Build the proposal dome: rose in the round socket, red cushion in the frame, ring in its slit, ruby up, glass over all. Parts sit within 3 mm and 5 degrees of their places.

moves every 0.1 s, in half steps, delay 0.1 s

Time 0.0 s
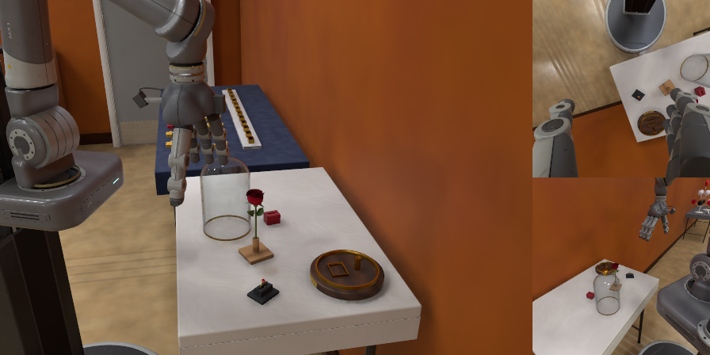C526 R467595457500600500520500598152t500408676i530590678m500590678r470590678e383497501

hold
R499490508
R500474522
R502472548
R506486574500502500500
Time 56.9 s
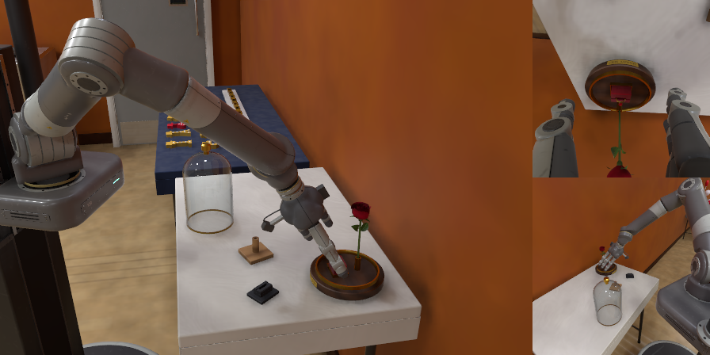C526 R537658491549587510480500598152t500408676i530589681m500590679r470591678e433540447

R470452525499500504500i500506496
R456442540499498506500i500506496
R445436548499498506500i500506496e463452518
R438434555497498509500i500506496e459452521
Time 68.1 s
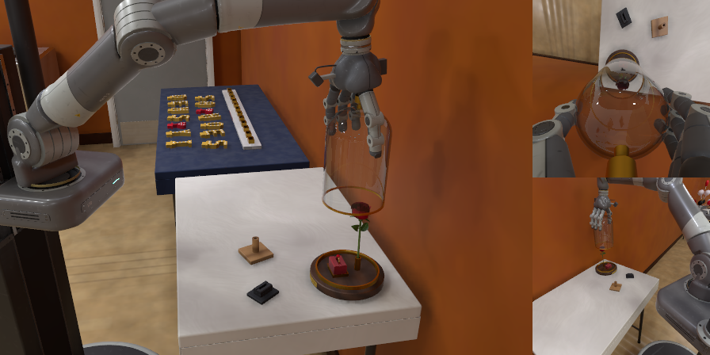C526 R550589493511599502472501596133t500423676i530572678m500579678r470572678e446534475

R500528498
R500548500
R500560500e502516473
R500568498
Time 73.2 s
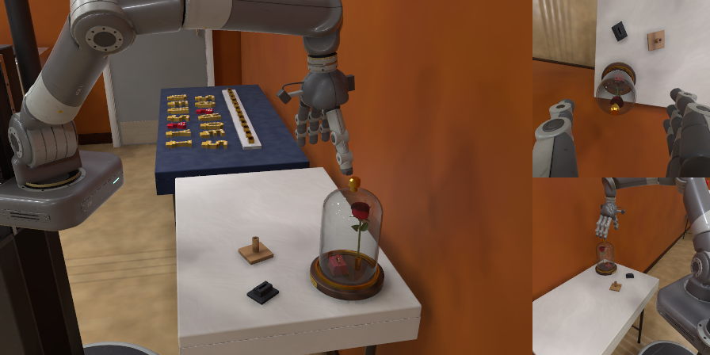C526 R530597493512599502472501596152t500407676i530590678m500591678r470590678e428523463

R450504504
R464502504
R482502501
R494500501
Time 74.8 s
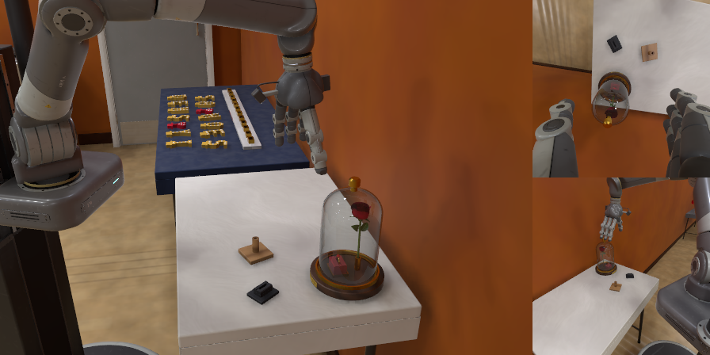C526 R522598494511599502472501596152t500407676i530590678m500591678r470590678e421519462

done
